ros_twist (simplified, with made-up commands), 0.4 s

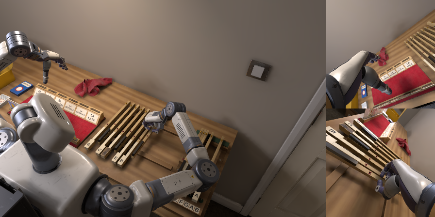R 558 -73 53, 0 2 -100, 1 100 2, 1, tips 18 34 107, 18 58 107, 6 44 69, -10 41 62, -21 40 56. L 420 343 330, 0 0 -100, -100 0 0, 96, tips 15 12 123, 21 -106 124, 4 -106 125, -13 -107 122, -28 -104 102. Base. Camera -186 -459 1031, 65 29 -70, 46 -89 6

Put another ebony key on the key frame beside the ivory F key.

right_twist: {linear: {x: 0.001, y: -0.002, z: 0.050}, angular: {x: 0.00, y: 0.00, z: 0.00}}
right_gripper: {position: 0.000}
right_thumb: {thumb_x: 0.000, thumb_y: 0.000, thumb_z: 0.000}
right_index: {index_x: 0.000, index_y: 0.000, index_z: 0.000}
right_middle: {middle_x: 0.000, middle_y: 0.000, middle_z: 0.000}
right_ring: {ring_x: -0.002, ring_y: 0.002, ring_z: -0.002}
right_little: {little_x: 0.000, little_y: 0.000, little_z: 0.000}
left_twist: {linear: {x: 0.000, y: 0.000, z: 0.000}, angular: {x: 0.00, y: 0.00, z: 0.00}}
left_gripper: {position: 0.096}
left_thumb: {thumb_x: 0.000, thumb_y: 0.000, thumb_z: 0.000}
left_index: {index_x: 0.000, index_y: 0.000, index_z: 0.000}
left_middle: {middle_x: 0.000, middle_y: 0.000, middle_z: 0.000}
left_ring: {ring_x: 0.000, ring_y: 0.000, ring_z: 0.000}
left_little: {little_x: 0.000, little_y: 0.000, little_z: 0.000}
cmd_vel: {linear: {x: 0.000, y: 0.000}, angular: {z: 0.000}}
